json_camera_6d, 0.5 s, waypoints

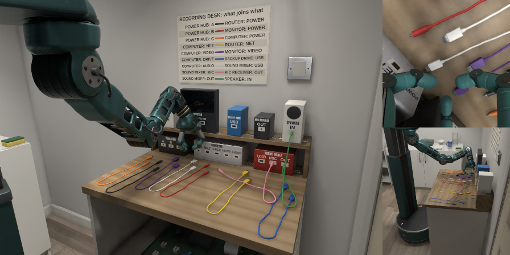R -12 95 1068, 2 97 25, -100 1 3, 31, tips 0 -24 136, 21 12 137, -21 12 137. Base. Camera 430, -2 -97 -26
{"arm": {"position": [-0.012, 0.095, 1.068], "rotation": [-0.029, 0.252, -0.967, -0.999, 0.013, 0.033], "gripper": 0.031, "thumb": [0.000, -0.024, 0.136], "index": [0.021, 0.012, 0.137], "middle": [-0.021, 0.012, 0.137]}, "base": [0.000, 0.000, 0.000]}

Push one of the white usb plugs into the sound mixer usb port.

{"arm": {"position": [0.005, 0.142, 1.072], "rotation": [-0.103, 0.267, -0.958, -0.994, 0.002, 0.108], "gripper": 0.031, "thumb": [0.000, -0.024, 0.137], "index": [0.021, 0.012, 0.137], "middle": [-0.021, 0.012, 0.137]}, "base": [0.000, 0.000, 0.000]}
